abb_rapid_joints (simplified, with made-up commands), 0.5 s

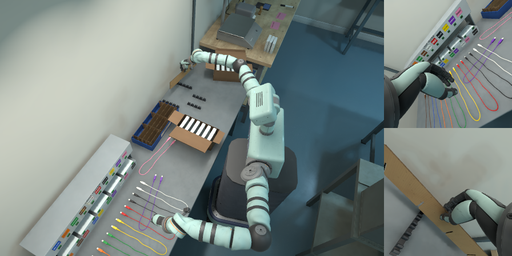R joints 63 84 -59 63 98 -55 34, 591 -592 132, 5 -2 -100, 94 -35 5, 0, tips 13 33 104, 20 45 105, 6 44 106. L joints 65 117 -63 102 132 -54 5, 446 500 223, 0 0 -100, -98 17 0, 13, tips 13 -27 105, 20 -53 105, 6 -53 106. Torso joints 238. Base. Camera 290 754 1348, 9 -57 -81, -98 -20 3
T_ROB_R: MoveAbsJ [63.5,84.1,-58.9,62.8,98.1,-54.8,34.0], v10, fine, tool0;
T_ROB_R: g_MoveTo 0.0;
T_ROB_R: Set_thumb [13.0,33.2,104.4];
T_ROB_R: Set_index [19.5,44.7,105.0];
T_ROB_R: Set_middle [5.8,44.3,105.7];
T_ROB_L: MoveAbsJ [64.8,117.3,-62.7,101.6,131.8,-54.2,4.7], v10, fine, tool0;
T_ROB_L: g_MoveTo 13.3;
T_ROB_L: Set_thumb [12.6,-26.6,104.8];
T_ROB_L: Set_index [20.3,-52.5,104.9];
T_ROB_L: Set_middle [5.7,-52.6,105.7];
Set_torso [237.7];
Set_base [0.0,0.0,0.0];

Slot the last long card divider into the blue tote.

T_ROB_R: MoveAbsJ [72.3,78.6,-60.6,73.9,88.0,-66.8,57.2], v300, fine, tool0;
T_ROB_R: Set_thumb [13.8,42.1,101.7];
T_ROB_R: Set_index [19.5,41.7,104.1];
T_ROB_R: Set_middle [5.2,39.5,103.5];
T_ROB_L: MoveAbsJ [64.9,117.4,-62.7,101.6,131.9,-54.2,4.6], v10, fine, tool0;
T_ROB_L: g_MoveTo 13.6;
T_ROB_L: Set_thumb [12.6,-26.2,105.1];
T_ROB_L: Set_middle [5.7,-52.7,105.7];
Set_base [0.0,-0.1,0.0];
